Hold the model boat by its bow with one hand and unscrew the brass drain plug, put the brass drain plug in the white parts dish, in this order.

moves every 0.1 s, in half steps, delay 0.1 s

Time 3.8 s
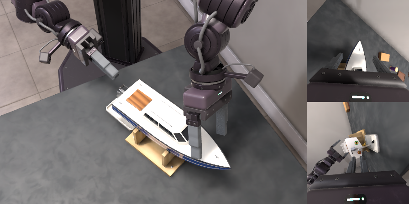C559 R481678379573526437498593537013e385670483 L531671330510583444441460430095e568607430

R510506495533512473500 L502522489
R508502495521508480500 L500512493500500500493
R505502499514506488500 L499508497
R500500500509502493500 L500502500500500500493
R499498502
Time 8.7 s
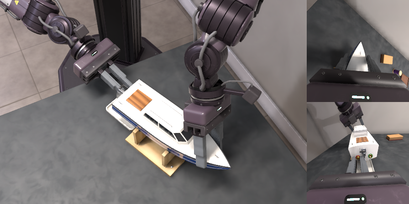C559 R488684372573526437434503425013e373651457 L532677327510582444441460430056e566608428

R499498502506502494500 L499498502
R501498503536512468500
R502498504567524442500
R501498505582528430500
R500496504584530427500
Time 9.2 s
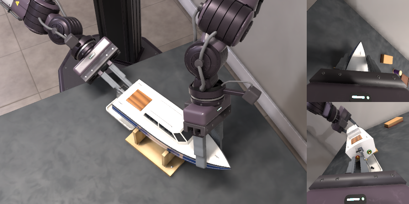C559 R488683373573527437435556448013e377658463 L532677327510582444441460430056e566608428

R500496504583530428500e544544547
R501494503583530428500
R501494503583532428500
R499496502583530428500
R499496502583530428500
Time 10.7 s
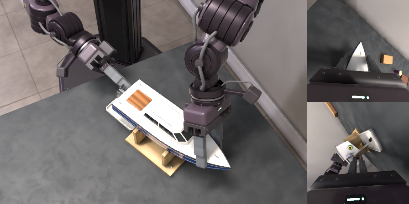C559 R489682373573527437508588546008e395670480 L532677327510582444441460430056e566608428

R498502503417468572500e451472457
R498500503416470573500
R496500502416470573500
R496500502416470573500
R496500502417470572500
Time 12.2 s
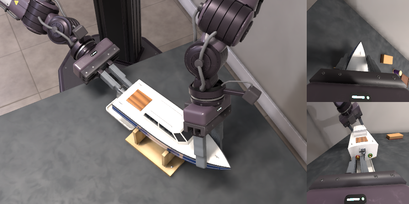C559 R488684372573526437433510426013e374651457 L532677327510582444441460430056e566608428

R501498505582530430500
R501496505583530428500
R500496504583530428500
R501494503584530427500
R499496502584530427500e553536544
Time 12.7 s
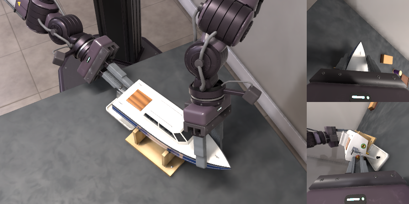C559 R488683373573526437456589487013e381662468 L532677327510582444441460430056e566608428

R499496502583530428500
R499496502583530428500
R500494500577528434488
R499496502548518459500
R499498502
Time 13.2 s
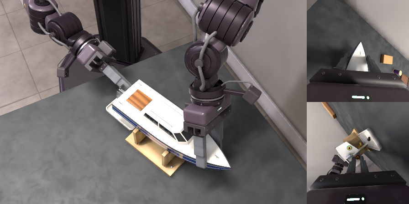C559 R488682373573526437522578559013e395670480 L532677327510582444441460430056e566608428

hold
hold
hold
R499500502494498506500
R498500503465486531500
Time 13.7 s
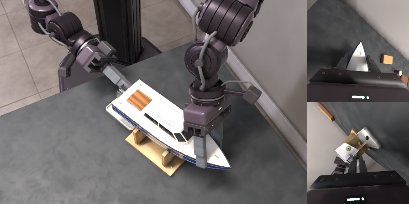C559 R488682373573526437524576560008e397671481 L532677327510582444441460430056e566608428

R500500504433476558500
R498502503418470570500
R498502503416470573500e452472455
R498502503416470573500
R498502503417470572500
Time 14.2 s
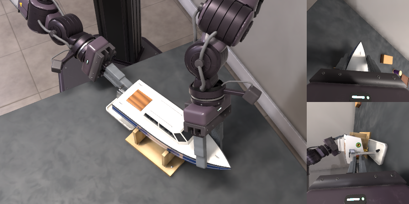C559 R488683373573526437464593498008e385666473 L532677327510582444441460430056e566608428

R497500501417470572500
R497500501416470573500
R497500501416470573500
R497498501424472569500
R497498501454482542500
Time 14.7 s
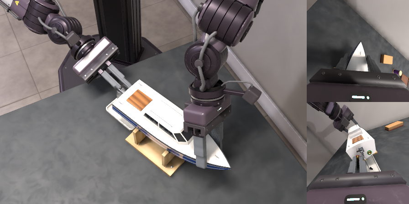C559 R488683372573526437433512427008e374652458 L532677327510582444441460430056e566608428

hold
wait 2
R499498502500500500510
R499498502500500500506
hold
hold
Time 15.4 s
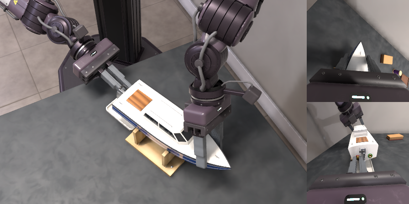C559 R487684372573527437434503425008e373651456 L532677327510582444441460430056e566608428

hold
hold
hold
R500498504
R501498505517508482500
R501498505552520452500
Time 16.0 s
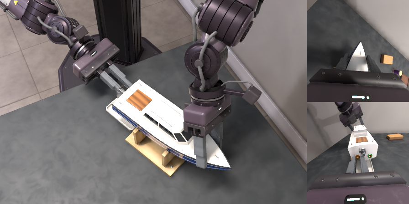C559 R488683372573527437434503425014e373651456 L532677327510582444441460430056e566608428

R501496505575528433500
R501496505583530428500
R501496503583530428500e541544545
R499496502583530428500
R499496502584530427500
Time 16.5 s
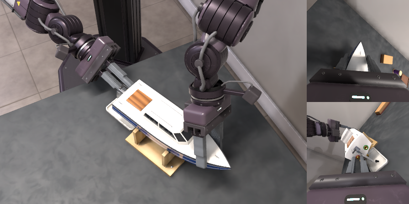C559 R488683373573526437446579470014e380662467 L532677327510582444441460430056e566608428

R501494503584530427500
R499496502583530428500
R500494500583530428500
R499496502563524445487
R499498502530510474500
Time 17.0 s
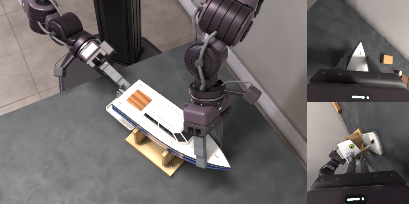C559 R488682373573526437513585551014e394670479 L532677327510582444441460430056e566608428

R497498501506502494500
hold
hold
hold
R500498504481494516500
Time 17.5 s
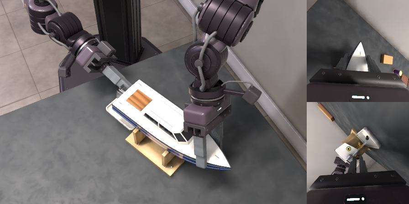C559 R488682372573526437525576561008e397671481 L532677327510582444441460430056e566608428

R500500504446480547500
R498500503423472566500e451480461
R498500503417470572500
R498500503416470573500
R498500503417470572500
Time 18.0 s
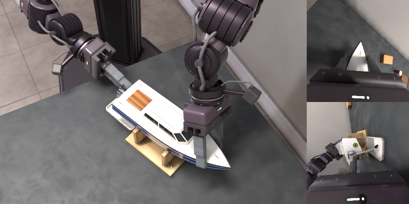C559 R488683373573526437478596515008e387667474 L532677327510582444441460430056e566608428

R497500501417470572500
R497500501416470573500
R497500501416470573500
R497500501417470572500
R497498501437476555510
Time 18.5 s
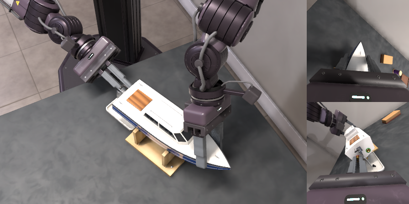C559 R488683373573526437432540439008e376656461 L532677327510582444441460430056e566608428

R497498501470488526505
hold
hold
hold
hold
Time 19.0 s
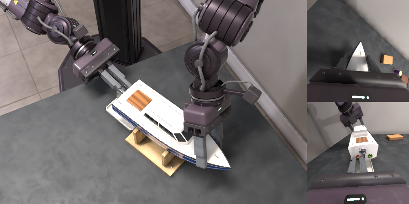C559 R487683372573526437434503425016e373651456 L532677327510582444441460430056e566608428

R500498504519508484500
R501498505554520453500
R501496505575528433500
R501496505583530428500
R501496503583530428500e541546545
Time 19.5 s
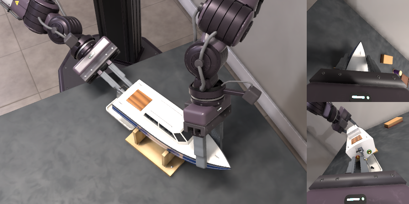C559 R488683373573526437433547443013e376657462 L532677327510582444441460430056e566608428

R501496503584530427500
R501496503584530427500
R499494502583530428500
R497496501583530428500
R499496502583530428500
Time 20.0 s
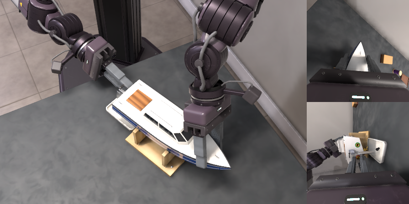C559 R488682373573527437483596521013e388667475 L532677327510582444441460430056e566608428

R499496502563524445487
R499498502530512474500
hold
hold
hold
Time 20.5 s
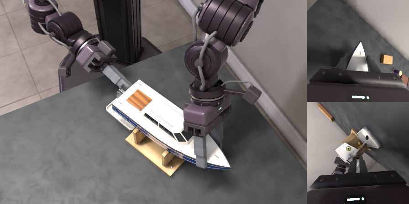C559 R488682373573526437525575561008e397671481 L532677327510582444441460430056e566608428

hold
R499498502481492516500
R498500503446480547500
R498500503423472566500e451480461
R498500503417470572500
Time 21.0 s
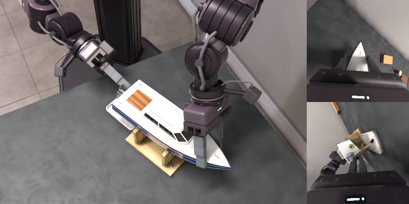C559 R488682373573526437500592539008e392670478 L532677327510582444441460430056e566608428

R498500503416470573500
R498500503416470573500
R497500501417470572500
R497500501417470572500
R497500501416470573500
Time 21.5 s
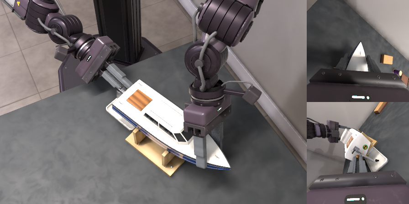C559 R488683373573526437439567458008e379661466 L532677327510582444441460430056e566608428

R497498501416470573500
R497498501437476555510
R497498501471488525505
hold
R500498504500500500500
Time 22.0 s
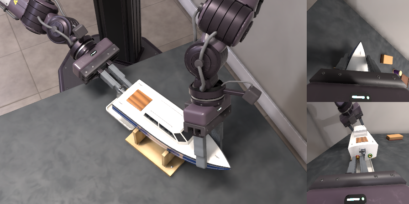C559 R487683372573526437434503425017e373651456 L532677327510582444441460430056e566608428

R500498504519508484500
R501498505554520453500
R502498504575528433500
R502498504583530428500
R500496504584530427500
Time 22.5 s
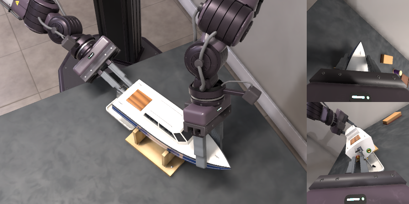C559 R488683373573527437438565455013e378659464 L532677327510582444441460430056e566608428

R500496504583530428500e544542547
R501496503583530428500
R499496502584530427500
R497494501584530427500
R500494500583530428500
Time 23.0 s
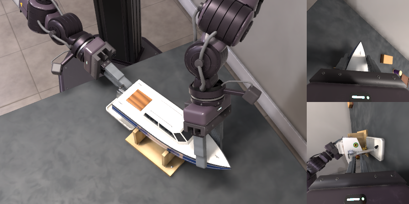C559 R488682373573526437491595529013e387667475 L532677327510582444441460430056e566608428

R500496500563524445487
R499498502529512475500
hold
R499498502500500500500
hold
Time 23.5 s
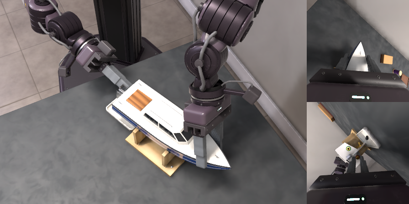C559 R488682373573527437525576561011e397671481 L532677327510582444441460430056e566608428

R498498503
R498498503481492516500
R500500504446480547500
R498500503423472566500
R498500503417470572500e450474459
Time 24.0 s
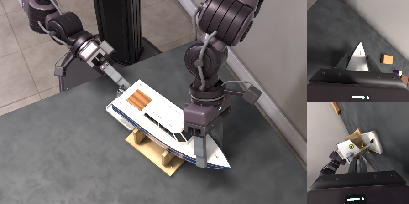C559 R488682373573527437500592539008e392669478 L532677327510582444441460430056e566608428

R498500503417470572500
R498500503417470572500
R496500502416468573500
R497500501416468573500
R497500501417470572500
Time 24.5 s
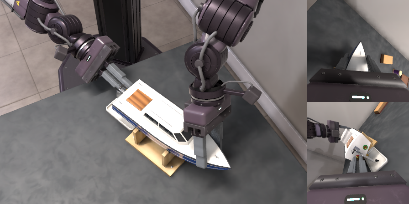C559 R488683373573527437439567457008e379661466 L532678327510582444441460430056e566608428

R497498501417470572500
R497498501437476555500
R497498501468488525500
hold
hold
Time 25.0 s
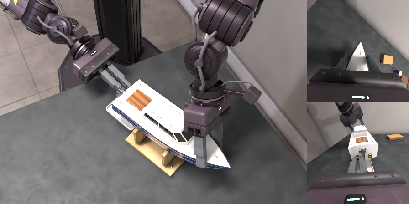C559 R487683372573526437434503425008e373651456 L532677327510582444441460430056e566608428

hold
R500498504500500500510
R500498504500500500505
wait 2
R499498502519508484500
R501498503554520453500
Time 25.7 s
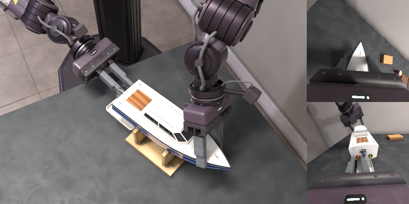C559 R487683373573526437434503425018e373651456 L532677327510582444441460430056e566608428

R501498505575528433500
R501496505583530428500
R501496503584530427500e541544545
R499496502584530427500
R501496503583530428500
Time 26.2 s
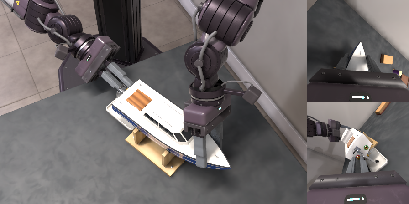C559 R488683373573526437446579470013e380662467 L532677327510582444441460430056e566608428

R501494503583530428500
R499496502583530428500
R497496501583530428500
R499496502563524445487
R499498502530512474500
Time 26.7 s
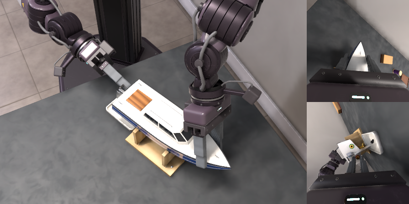C559 R488682373573526437513585551013e393670479 L532677327510582444441460430056e566608428

hold
hold
hold
hold
hold
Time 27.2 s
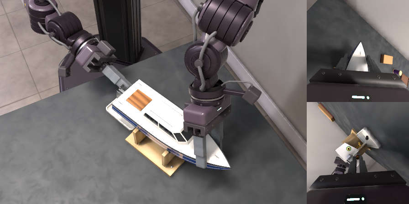C559 R488682373573526437525575561008e396671481 L532677327510582444441460430056e566608428

hold
R501498503481492516500e493496489
R501500503446480547500
R500500504423472566500
R500500504417470572500
R498500503416470573500
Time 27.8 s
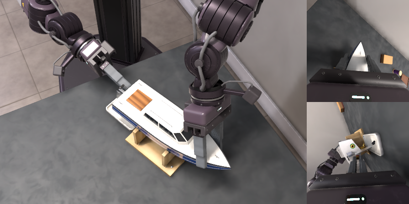C559 R488682373573526437493595531008e389668476 L532677327510582444441460430056e566608428

R499500502416470573500
R497500501417470572500
R497500501417470572500
R497500501416470573500
R497500501416470573500
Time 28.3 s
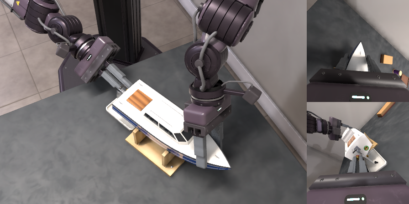C559 R488683373573526437436559451008e377658464 L532677327510582444441460430056e566608428

R497498501437476555510
R497498501470488526506
hold
hold
R500498504520508482500e511518513
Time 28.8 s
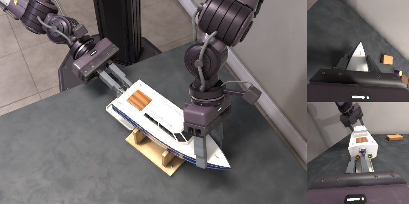C559 R487683372573526437434502425018e373650456 L532677327510582444441460430056e566608428

R501498505554520453500
R501498505577528434500
R502496504583530428500
R501496503584530427500
R499496502584530427500
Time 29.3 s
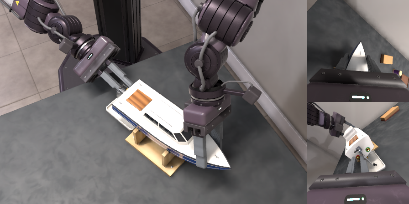C559 R488683373573526437438564455014e378659465 L532677327510582444441460430056e566608428

R501496503583530428500
R501496503583530428500
R499494502583530428500
R499494502583530428500e564524541
R499496502563524445487
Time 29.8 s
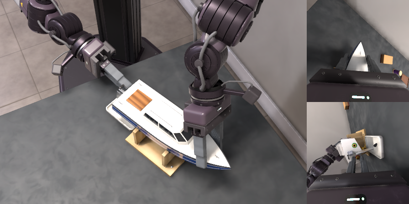C559 R488682373573527437498593537014e390668477 L532677327510582444441460430056e566608428

R499498502530512474500
R497498501
hold
hold
hold
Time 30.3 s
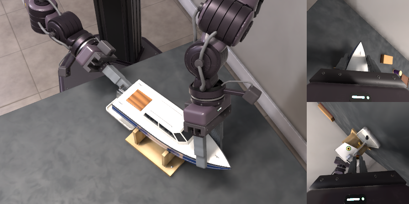C559 R488682373573526437525575561008e397671481 L532677327510582444441460430056e566608428

R498498503481492516500
R498500503446480547500
R498500503423472566500
R498500503417470572500
R498500503416470573500
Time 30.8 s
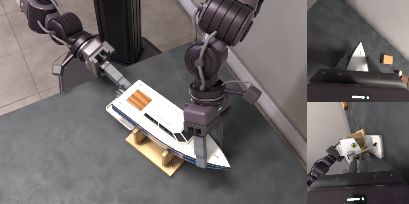C559 R488682373573526437485596523008e389668476 L532677327510582444441460430056e566608428

R498500503417470572500
R496500502417470572500
R497500501417470572500
R497500501416470573500e476460455
R497498501416470573500
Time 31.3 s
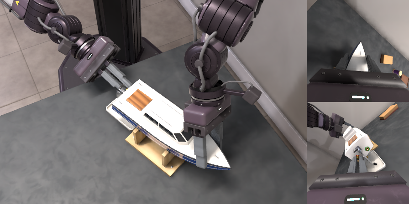C559 R488683373573527437434550444008e377658463 L532678327510582444441460430056e566608428

R497498501437476555510
R497498501471488525505
hold
R499498502500500500500
hold
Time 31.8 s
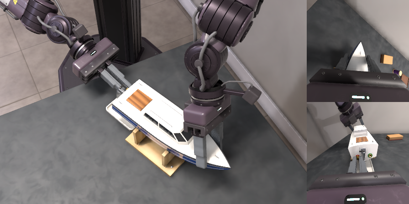C559 R487683373573527437434503425008e373651457 L532677327510582444441460430056e566608428

hold
R500498504519508484500
R501498505554520453500
R503498507575528433500
R501498505583530428500
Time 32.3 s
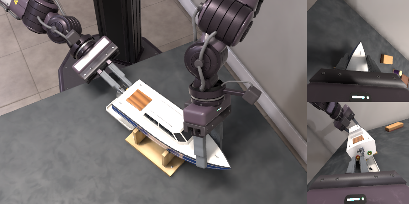C559 R488683373573527437432538437013e374654460 L532677327510582444441460430056e566608428

R500496504583530428500
R499496502583530428500
R501494503584530427500
R499496502584530427500
R499496502583530428500e560528543
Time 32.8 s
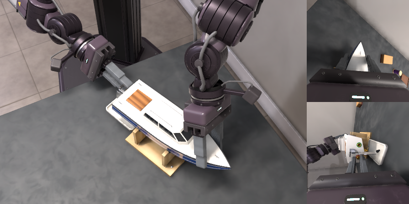C559 R488682373573526437476596513013e384665472 L532677327510582444441460430056e566608428

R499496502583530428500
R499496502563524445488
R499496502529512475500
hold
R499498502500500500500
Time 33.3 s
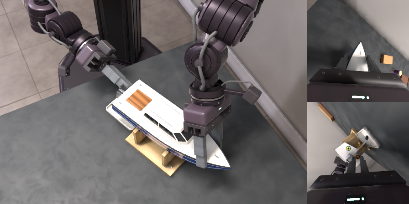C559 R488682373573527437525576561012e397671481 L532677327510582444441460430056e566608428

hold
hold
R499500502481492516500
R499500502446480547500
R499500502423472566500
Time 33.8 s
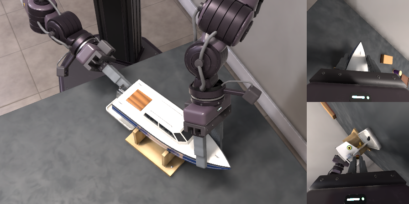C559 R488682373573527437514584552008e395670480 L532677327510582444441460430056e566608428

R498500503417470572500
R498500503417470572500
R499500502417470572500
R499502502415470572500
R497500501415468572500
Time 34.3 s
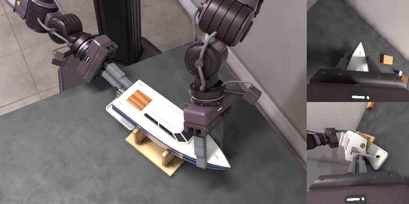C559 R488683373573527437447580473008e380663469 L532677327510582444441460430056e566608428

R497500501417470572500e476458455
R497498501417470572500
R497498501437476555500
R497498501470488526500
R499498502
